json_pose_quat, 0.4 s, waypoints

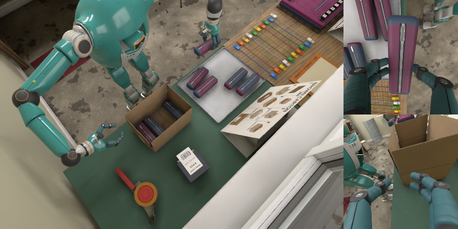R 423 -384 154, -2 87 -50, 98 -9 -19, 40, tips 0 -29 145, 12 28 147, -12 28 146. L 417 302 170, 6 -2 -100, -98 16 -7, 46, tips 0 32 145, 12 -31 146, -12 -31 146. Base. Camera 838 -407 1096, -28 26 -93, 72 69 -2
{"right": {"position": [0.423, -0.384, 0.154], "rotation": [0.395, -0.669, -0.548, -0.310], "gripper": 0.040, "thumb": [0.000, -0.029, 0.145], "index": [0.012, 0.028, 0.147], "middle": [-0.012, 0.028, 0.146]}, "left": {"position": [0.417, 0.302, 0.170], "rotation": [0.017, -0.646, 0.762, -0.030], "gripper": 0.046, "thumb": [0.000, 0.032, 0.145], "index": [0.012, -0.031, 0.146], "middle": [-0.012, -0.031, 0.146]}, "base": [0.000, 0.000, 0.000]}

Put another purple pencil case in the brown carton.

{"right": {"index": [0.012, 0.028, 0.146]}, "left": {"position": [0.457, 0.164, 0.220], "rotation": [0.043, -0.578, 0.810, -0.089], "gripper": 0.031, "thumb": [0.000, 0.008, 0.137], "index": [0.012, -0.011, 0.141], "middle": [-0.012, -0.011, 0.141]}, "base": [0.000, 0.000, 0.001]}
